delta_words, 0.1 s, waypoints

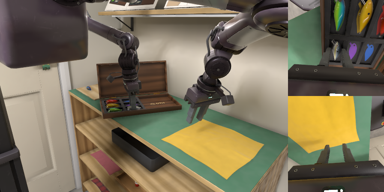R 177 312 605, -14 96 26, -89 0 -45, 34. L -48 370 837, 8 100 2, -28 0 96, 28. Base. Camera 1202, 0 36 93, 100 -1 0

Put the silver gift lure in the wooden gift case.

R right 1 tipaway 0 L left 10 up 34 tipaway 0 open 1 B500500500
